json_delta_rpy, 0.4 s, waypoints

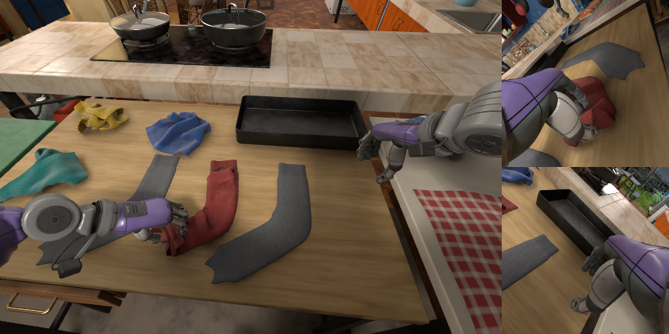R 479 -259 952, 0 0 -100, 98 19 0, 50, tips 15 15 124, 21 79 125, 4 80 125, -13 80 122. L 386 181 822, 8 -18 -98, -43 88 -20, 31, tips 15 -23 125, 21 -69 125, 4 -69 125, -13 -69 122. Base. Head 0 49. Camera 167 0 1305, 66 0 -75, 0 -100 0

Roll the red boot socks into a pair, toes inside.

{"right": {"rotation": {"roll": 0.0, "pitch": 0.0, "yaw": -0.1}, "thumb": {"thumb_x": 0.3, "thumb_y": -0.3, "thumb_z": -0.1}, "index": {"index_x": 0.0, "index_y": 0.2, "index_z": 0.0}, "middle": {"middle_x": 0.0, "middle_y": -0.1, "middle_z": 0.0}, "ring": {"ring_x": 0.0, "ring_y": 0.4, "ring_z": 0.0}}, "left": {"position": {"x": -0.8, "y": 2.0, "z": -0.5}, "rotation": {"roll": -2.4, "pitch": -1.0, "yaw": 0.1}, "grip": 0.11, "thumb": {"thumb_x": 0.0, "thumb_y": -11.4, "thumb_z": 0.1}, "index": {"index_x": 0.0, "index_y": 10.7, "index_z": 0.2}, "middle": {"middle_x": 0.0, "middle_y": 10.6, "middle_z": 0.2}, "ring": {"ring_x": 0.0, "ring_y": 10.1, "ring_z": 0.1}}, "head": {"pan": 0.1, "tilt": 0.0}}
